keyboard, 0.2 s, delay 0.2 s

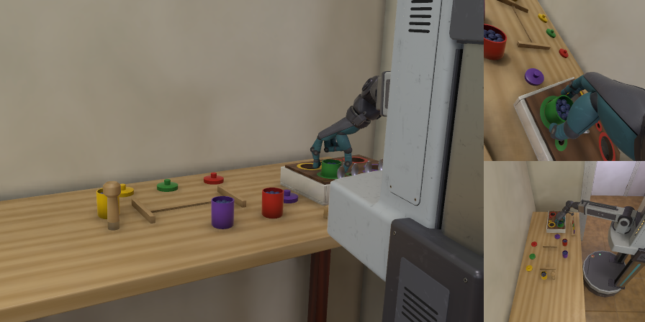R 240 376 1368, 1 100 4, -85 -1 53, 63, tips 15 8 122, 24 86 123, 6 86 123, -9 30 74, -17 31 64. Base. Camera 464, 0 26 97, 100 -2 0

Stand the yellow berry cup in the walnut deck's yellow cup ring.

> r14 x1 little 0 1 2
